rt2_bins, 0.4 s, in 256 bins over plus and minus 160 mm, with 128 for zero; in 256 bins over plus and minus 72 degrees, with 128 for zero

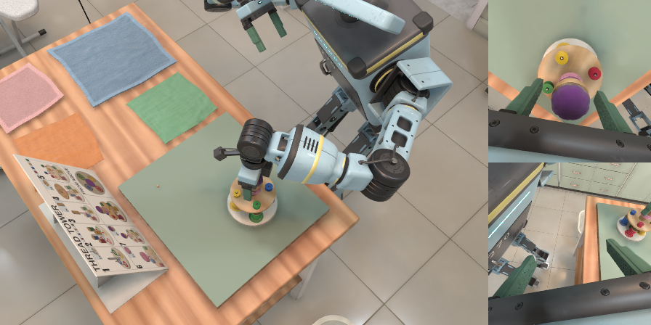R 326 -61 275, -21 74 -64, 83 48 28, 110. L 553 284 161, 0 0 -100, -69 -72 0, 81. Base. Camera 816 772 1202, -22 -46 -86, -90 43 0

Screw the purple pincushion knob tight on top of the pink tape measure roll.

0 128 128 128 128 128 128 0 128 128 134 128 128 128 68 128 128 128
